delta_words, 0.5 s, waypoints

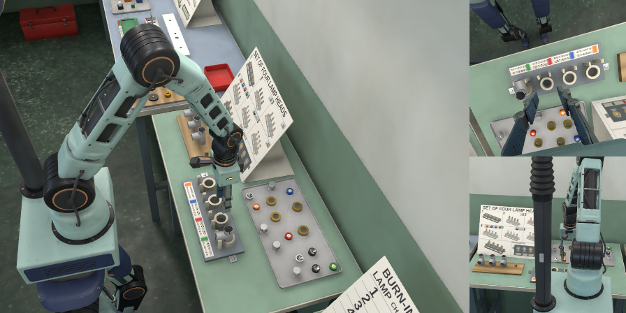R 4 1059 809, -1 100 0, -30 0 95, 48. Base. Camera 1182, 3 73 68, 100 -4 0

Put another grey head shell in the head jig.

R left 45 up 4 away 192 tipaway 0
